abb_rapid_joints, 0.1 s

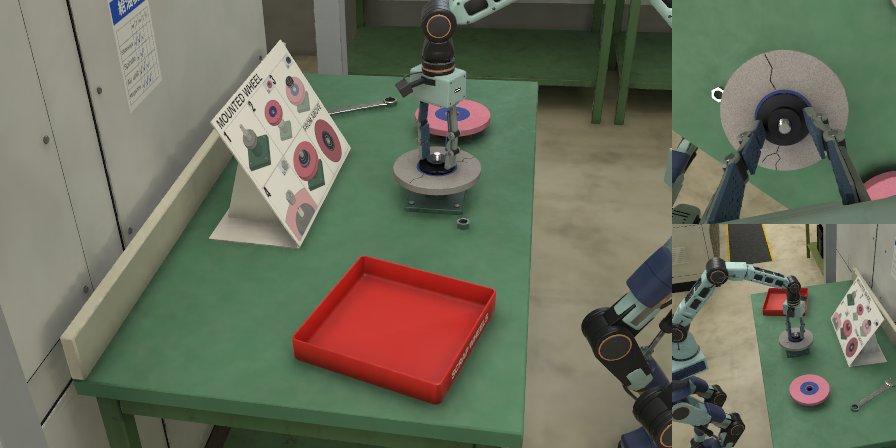R joints 29 36 12 83 -8 62 -51, 555 -200 110, 0 0 -100, 59 -81 0, 55. Torso joints 298. Base. Camera 981 1288 935, -12 -83 -54, -98 17 -5
MoveAbsJ [28.7,36.1,11.9,82.6,-8.0,62.2,-51.2], vmax, fine, tool0;
g_MoveTo 55.2;
Set_torso [297.8];
Set_base [0.0,0.0,0.0];

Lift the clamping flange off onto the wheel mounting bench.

MoveAbsJ [28.7,36.1,11.9,82.6,-8.1,62.2,-51.5], vmax, fine, tool0;
g_MoveTo 18.0;
